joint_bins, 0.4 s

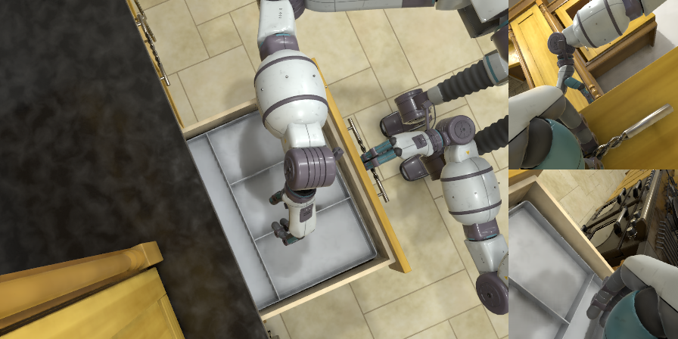R joints 107 29 -68 111 66 -81 -18, 707 42 960, 38 -25 -89, 10 97 -23, 37, tips 21 29 154, 29 87 154, 6 87 155. L joints 52 37 -97 136 -82 -96 82, 420 7 788, 87 0 -50, -50 1 -87, 0, tips 22 -52 152, 29 -69 153, 5 -69 153. Torso joints 359. Camera 772 40 2196, -4 -9 -99, -92 40 0

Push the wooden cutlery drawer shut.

132 129 130 128 133 126 128 80 128 128 128 128 128 128 128 128 128 128 128 128 128 128 128 128 0 128 128 128 128 128 128 128 128 128 129
